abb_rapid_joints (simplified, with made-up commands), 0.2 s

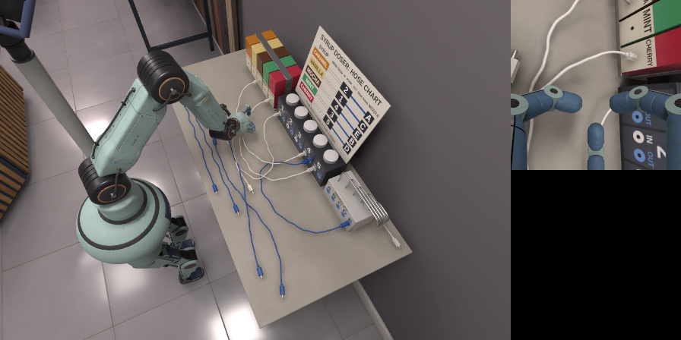R joints -11 36 123 -38 -37 72, 545 203 90, 60 51 -62, 79 -46 40, 32, tips 0 -24 133, 21 12 132, -20 12 133. Torso joints 318. Base. Camera 246 -564 1086, 20 45 -87, 91 -40 -1
MoveAbsJ [-10.6,36.4,122.6,-38.5,-37.5,71.8], v10, fine, tool0;
g_MoveTo 31.7;
Set_thumb [0.0,-24.0,132.9];
Set_index [20.8,11.9,132.4];
Set_middle [-20.3,11.7,132.8];
Set_torso [317.7];
Set_base [0.0,0.0,0.0];

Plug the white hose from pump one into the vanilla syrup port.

MoveAbsJ [-8.1,35.5,121.3,-56.7,-35.6,80.3], v400, fine, tool0;
g_MoveTo 31.3;
Set_thumb [0.0,-23.8,132.7];
Set_index [20.4,11.6,132.4];
Set_middle [-20.3,11.9,132.6];
Set_base [0.1,-0.1,0.0];
